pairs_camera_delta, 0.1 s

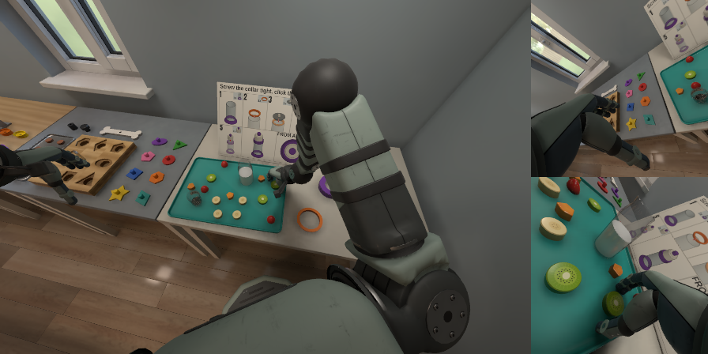R 41 31 712, -1 59 81, -55 -68 49, 60, tips 12 3 104, 20 76 106, 5 76 105, -9 34 56. L -402 8 379, 0 58 81, 34 76 -55, 81, tips 13 10 103, 18 -89 104, 3 -89 105, -11 -90 102. Base. Head -20 54. Camera 612, 0 -59 -81

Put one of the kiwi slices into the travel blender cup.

R: position x=+0 y=+0 z=-1 rotation rx=-0.1 ry=+0.0 rz=+0.0 grip=+1 thumb thumb_x=+0 thumb_y=+0 thumb_z=+0 index index_x=+0 index_y=-1 index_z=+0 middle middle_x=+0 middle_y=-1 middle_z=+0 ring ring_x=+0 ring_y=+1 ring_z=+0 | L: position x=+0 y=+0 z=+0 rotation rx=+0.0 ry=-0.1 rz=+0.0
